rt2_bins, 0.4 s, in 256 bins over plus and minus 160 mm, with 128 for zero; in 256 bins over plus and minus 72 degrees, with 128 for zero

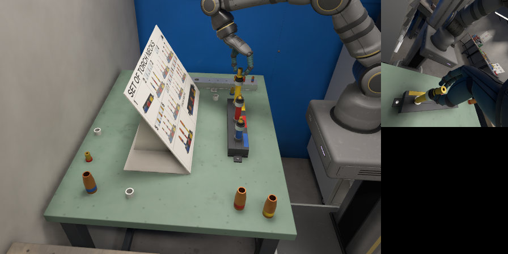R 421 -92 172, 0 0 -100, -82 58 0, 21, tips 13 22 105, 20 56 105, 5 56 105. Base. Camera 515 743 627, 6 -76 -64, -100 -8 0

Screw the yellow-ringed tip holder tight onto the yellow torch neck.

0 128 128 128 128 128 129 196 128 130 128 128 126 128 128 125 128 128 128 128
